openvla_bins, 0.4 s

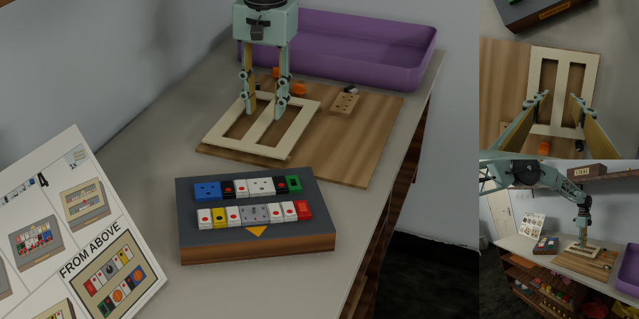R 57 -124 1415, 2 83 56, -92 -21 33, 54. Base. Camera 758, -1 -83 -56

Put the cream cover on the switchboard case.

128 142 137 128 128 128 78 128 128 128
